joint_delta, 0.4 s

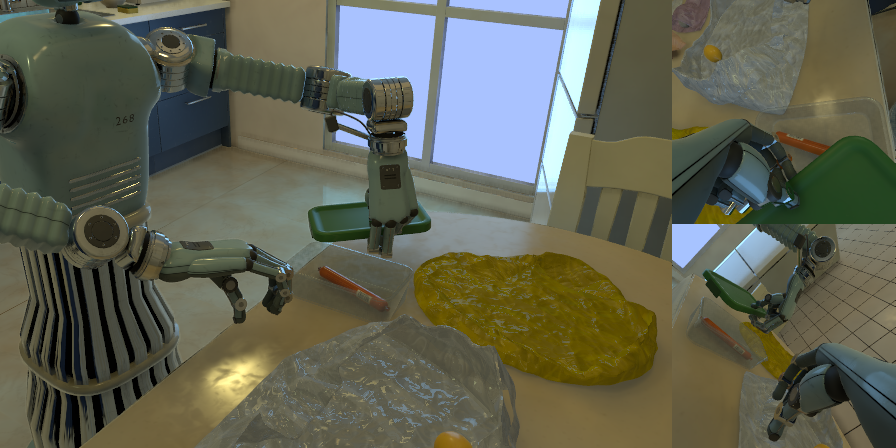R joints 84 77 -96 116 -136 3 -149, 533 -70 905, 25 11 -96, 44 87 21, 30, tips 16 66 127, 25 112 127, 7 112 127, -11 113 123, -28 116 106. L joints 64 58 -40 89 75 -97 -8, 538 245 903, -44 51 -74, -54 51 67, 14, tips 17 -73 127, 25 -104 127, 7 -104 127, -10 -64 58, -22 -62 51. Torso joints 338. Camera 1058 -616 1420, -52 73 -45, 81 59 3

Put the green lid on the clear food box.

R500500500500500499500501t500500500i500500500m500500500r500500500l500500500 L537435460504498480405486t502489496i499506499m500506499r500499500l500500500
